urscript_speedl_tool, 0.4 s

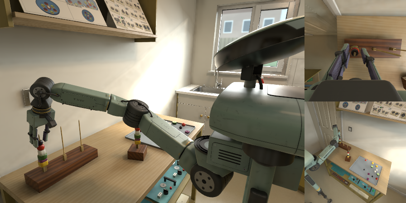R -475 368 704, -29 94 17, 51 0 86, 34. Base. Camera 574, 0 27 96, 100 -1 0

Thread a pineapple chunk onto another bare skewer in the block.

speedl(in_tool([-0.055, 0.000, -0.030, -0.01, 0.00, 0.02]), a=5)
rq_move(184)
set_base([0.000, 0.000, 0.000])
